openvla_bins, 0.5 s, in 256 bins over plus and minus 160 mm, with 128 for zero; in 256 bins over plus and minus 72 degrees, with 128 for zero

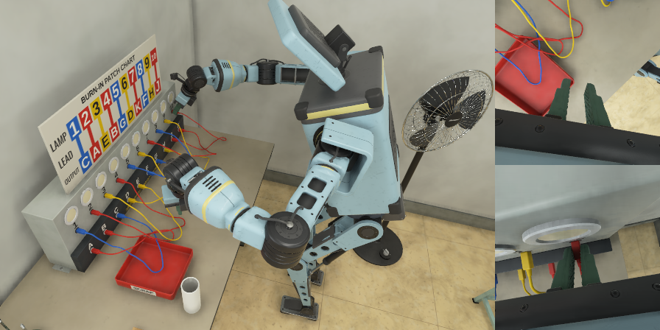R -314 -240 1550, -53 54 66, 26 -63 73, 11. L -186 133 1053, -10 56 82, 96 -15 22, 22. Base. Camera 1016, 5 -74 -67

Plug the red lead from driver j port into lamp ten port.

133 126 124 128 128 128 60 130 151 114 127 134 133 136 128 128 128
